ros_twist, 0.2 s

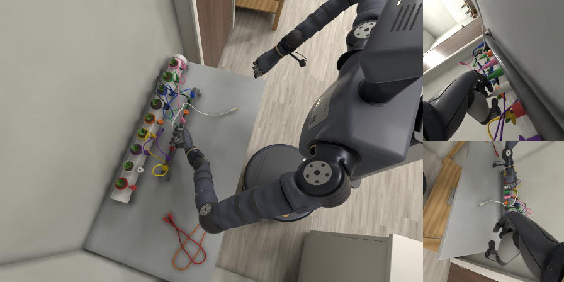R 383 -282 141, 40 -15 -90, 34 94 0, 11, tips 18 28 106, 18 66 108, 6 43 74, -10 40 66, -21 39 60. L 636 172 94, 98 13 -17, -14 99 0, 8, tips 18 -31 107, 18 -63 108, 6 -43 74, -10 -40 66, -21 -39 59. Base. Camera 249 414 1106, 19 -28 -94, -90 -43 -5

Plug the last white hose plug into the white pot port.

right_twist: {linear: {x: 0.000, y: 0.000, z: 0.000}, angular: {x: 0.00, y: 0.00, z: 0.00}}
right_gripper: {position: 0.011}
right_thumb: {thumb_x: 0.000, thumb_y: 0.000, thumb_z: 0.000}
right_index: {index_x: 0.000, index_y: 0.000, index_z: 0.000}
right_middle: {middle_x: 0.000, middle_y: 0.000, middle_z: 0.000}
right_ring: {ring_x: 0.000, ring_y: 0.000, ring_z: 0.000}
right_little: {little_x: 0.000, little_y: 0.000, little_z: 0.000}
left_twist: {linear: {x: -0.031, y: -0.004, z: 0.017}, angular: {x: 0.00, y: 0.00, z: 0.00}}
left_gripper: {position: 0.006}
left_thumb: {thumb_x: 0.000, thumb_y: 0.000, thumb_z: 0.000}
left_index: {index_x: 0.000, index_y: 0.000, index_z: 0.000}
left_middle: {middle_x: 0.000, middle_y: 0.000, middle_z: 0.000}
left_ring: {ring_x: 0.000, ring_y: 0.000, ring_z: 0.000}
left_little: {little_x: 0.000, little_y: 0.000, little_z: 0.000}
cmd_vel: {linear: {x: 0.000, y: 0.000}, angular: {z: 0.00}}
